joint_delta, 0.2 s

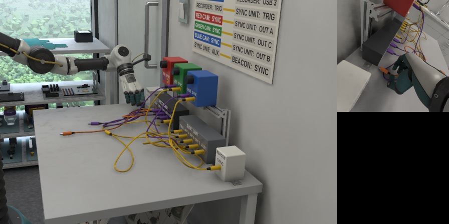R joints 58 2 36 -37 -86 104, 648 -366 21, 18 -4 -98, -19 -98 1, 7, tips 18 31 106, 18 62 108, 6 44 74, -10 40 66, -22 39 60. Torso joints 292. Base. Camera -37 -1670 494, 50 81 -31, 85 -52 3

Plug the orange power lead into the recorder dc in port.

R500500478499519514500t500500500i500500500m499500500r500500500l500500500
